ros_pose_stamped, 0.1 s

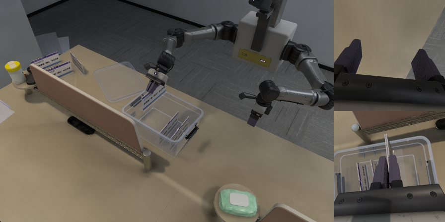R 783 -288 1055, 76 -2 -64, -3 -100 0, 5. L 579 210 992, 6 -7 -100, -100 1 -7, 94. Base. Camera 1552 363 1940, -57 -40 -72, -58 81 1
right_pose: {position: {x: 0.7828, y: -0.2878, z: 1.0553}, orientation: {x: 0.907, y: -0.011, z: 0.422, w: 0.007}}
right_gripper: {position: 0.0048}
left_pose: {position: {x: 0.5791, y: 0.2103, z: 0.9922}, orientation: {x: 0.702, y: -0.710, z: 0.047, w: 0.001}}
left_gripper: {position: 0.0940}
base: {forward: 0.0000, left: 0.0000, turn_left: 0.000}

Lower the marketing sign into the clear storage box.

right_pose: {position: {x: 0.7874, y: -0.2792, z: 1.0362}, orientation: {x: 0.907, y: -0.011, z: 0.421, w: 0.006}}
right_gripper: {position: 0.0004}
left_pose: {position: {x: 0.5792, y: 0.2107, z: 0.9923}, orientation: {x: 0.702, y: -0.710, z: 0.047, w: 0.001}}
